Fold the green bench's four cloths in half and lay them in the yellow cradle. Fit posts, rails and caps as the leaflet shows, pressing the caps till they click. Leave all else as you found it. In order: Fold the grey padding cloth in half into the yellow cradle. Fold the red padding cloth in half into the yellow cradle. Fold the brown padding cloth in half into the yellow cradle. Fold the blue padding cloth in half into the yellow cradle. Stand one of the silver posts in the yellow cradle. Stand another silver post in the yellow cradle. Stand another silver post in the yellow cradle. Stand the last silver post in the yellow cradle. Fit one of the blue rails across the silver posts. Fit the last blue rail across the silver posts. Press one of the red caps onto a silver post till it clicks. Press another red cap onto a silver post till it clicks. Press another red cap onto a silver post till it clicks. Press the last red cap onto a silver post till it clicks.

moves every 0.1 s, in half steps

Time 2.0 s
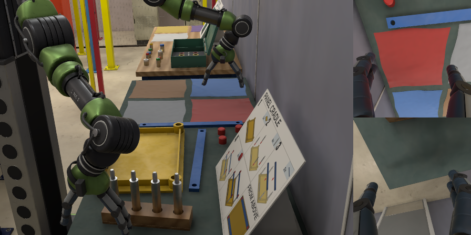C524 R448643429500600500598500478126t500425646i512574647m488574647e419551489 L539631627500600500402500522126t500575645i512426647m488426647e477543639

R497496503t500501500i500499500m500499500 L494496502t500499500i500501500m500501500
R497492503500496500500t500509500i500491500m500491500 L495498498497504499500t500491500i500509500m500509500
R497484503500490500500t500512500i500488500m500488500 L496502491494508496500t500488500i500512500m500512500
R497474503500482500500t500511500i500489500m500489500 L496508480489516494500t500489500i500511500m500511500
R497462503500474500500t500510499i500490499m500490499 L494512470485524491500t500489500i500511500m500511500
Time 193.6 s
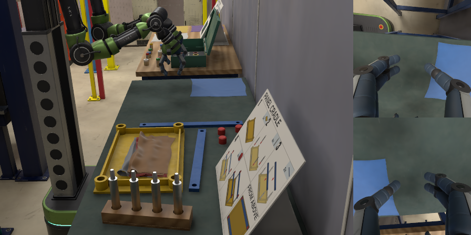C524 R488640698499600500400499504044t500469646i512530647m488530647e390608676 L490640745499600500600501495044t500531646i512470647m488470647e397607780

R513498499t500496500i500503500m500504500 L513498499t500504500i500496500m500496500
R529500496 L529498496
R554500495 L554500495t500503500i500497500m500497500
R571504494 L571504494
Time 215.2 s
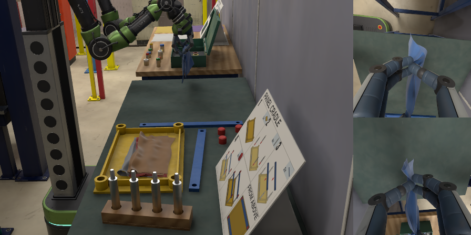C524 R501619701499600500400499504000t500496641i512508644m488507644e409604682 L503619746500600500600500496000t500502640i512494645m488494645e414604774

hold
hold
B500496500
B500491500
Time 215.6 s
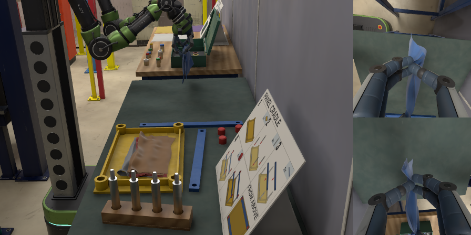C524 R501619701499600500400499504000t500496641i512508644m488507644e409604681 L503619745500600500600500496000t500502640i512494645m488494645e414604774

B499484500
B499478500
B499472500
B499466500
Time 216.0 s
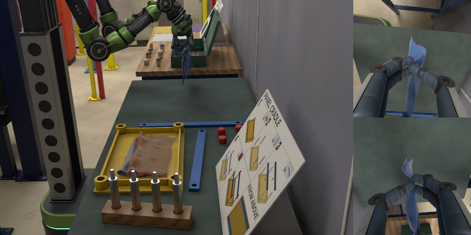C524 R500619692499600499400499504000t500496641i512508644m488507644e409604673 L502619737500600500600500496000t500502640i512494645m488494645e413604765

B498461500
B498456500
B498451500
B498446499
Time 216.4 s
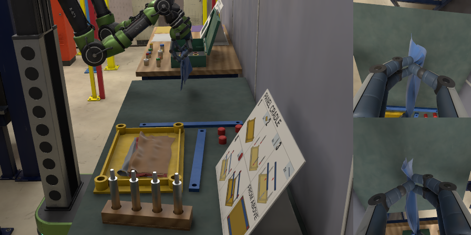C524 R498619675499600499400499504000t500496641i512508644m488507644e407604655 L500619719500600500600500496000t500502640i512494645m488494645e411604748

B498442499
B498439500
B498435500
B498432500
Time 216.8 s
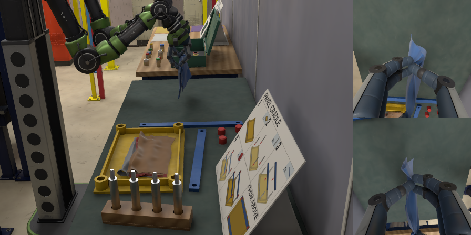C524 R496619649499600500400499504000t500496641i512508644m488507644e405604630 L498619694500600500600500496000t500502640i512494645m488494645e409604722

B497430500
B497428500
B497427499
B497426499
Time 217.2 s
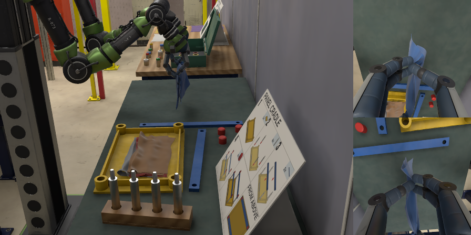C524 R493619619499600500400499504000t500496641i512508644m488507644e402604600 L495619664500600500600500496000t500502640i512494645m488494645e407604693

Rm500487494 B497425500
B497425500
B498426500
B498427499
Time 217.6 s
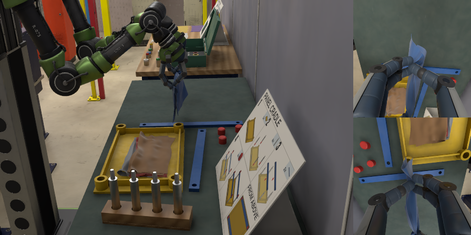C524 R490619588499600500400499505000t500496641i512508644m488506644e399604569 L493619633500600500600500496000t500502640i512494645m488494645e404604662

B498428500
B497431500
B497433500
B497436499
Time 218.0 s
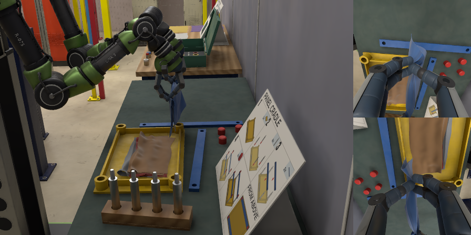C524 R488619559499600500400499505000t500496641i512508644m488506644e397604540 L490619604500600501600500496000t500502640i512494645m488494645e401604633

B498440500
B498444500
B498448500
B498453499
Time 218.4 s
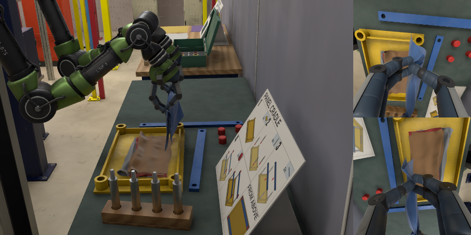C524 R486619535499600500400499505000t500496641i512508644m488506644e394604517 L488619580500600501600500496000t500502640i512494645m488494645e399604609

B499458500
B499463500
B499469500
B499475499
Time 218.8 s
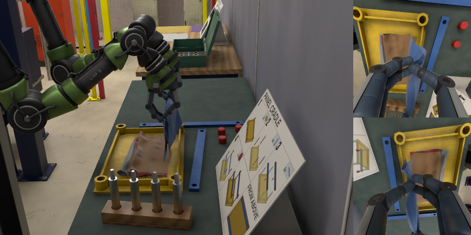C524 R484619519499600500400499505000t500496641i512508644m488506644e393604501 L486619564500600501600500496000t500502640i512494645m488494645e398604593

B499481500
B499487500
B500493500
hold
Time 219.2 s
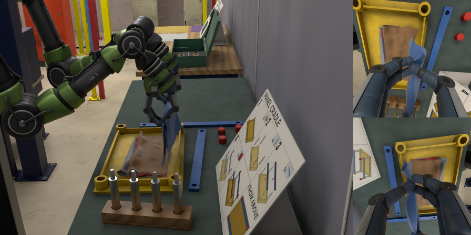C524 R483619513499600500400499505000t500496641i512508644m488506644e392604495 L486619558500600501600500496000t500502640i512494645m488494645e397604587

hold
hold
hold
hold
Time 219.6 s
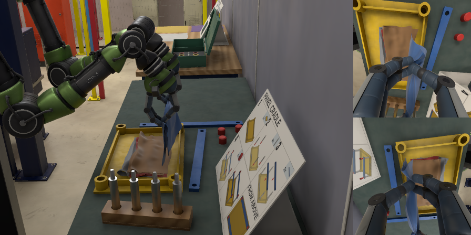C524 R484619514499600500400499505000t500496641i512508644m488506644e392604495 L486619558500600500600500496000t500502640i512494645m488494645e397604587

hold
hold
hold
hold
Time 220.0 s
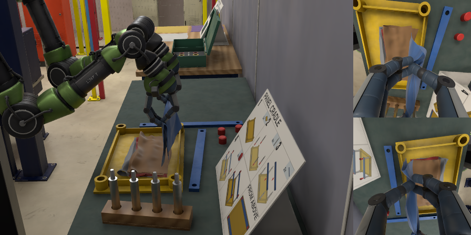C524 R484619513499600500400499505000t500496641i512508644m488506644e392604495 L486619558500600500600500496000t500502640i512494645m488494645e397604587

hold
hold
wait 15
R498502505 L496502506
R496508510 L496508510
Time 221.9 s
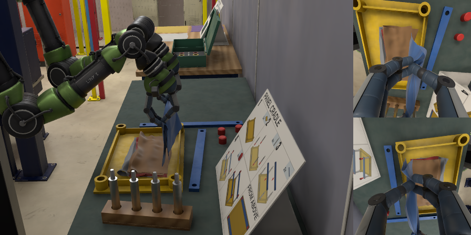C524 R484619513499600500400499505000t500496641i512508644m488506644e392604495 L486619558500600500600500496000t500502640i512494645m488494645e397604587

R494516518 L493516518
R493524520500498500500 L490524522
R491530519501498497500 L487530521
R490534517 L487534516499498498500
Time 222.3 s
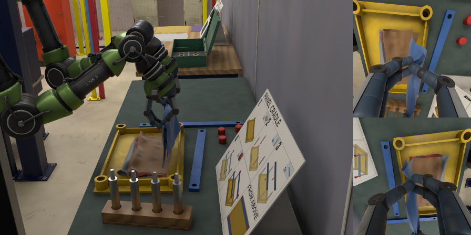C524 R483624517500600500400500504000t500496641i512508644m488506644e391604495 L485624562500600500600500496000t500502640i512494645m488494645e394605589

R487540510501500493500 L487538510500498494500
R485542506500500489500 L485542506500500489500
R481542501501500487500 L481542501501500487500
R478538500500500485500 L478540500500500485500
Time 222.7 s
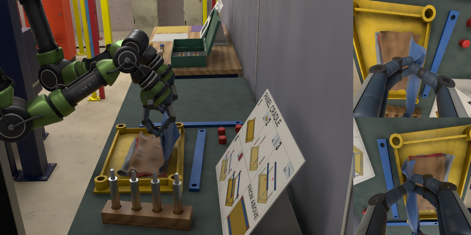C524 R481631518505600500400505504000t500496641i512508644m488506644e384606494 L483631563505600500600495496000t500502640i512494645m488494645e387606592

R472534501499500483500 L474532500499500483500
R468528501499500481500 L468526501499500481500
R463522500499500481500 L461520501499500481500
R460518502499500483500 L458520503499500483500
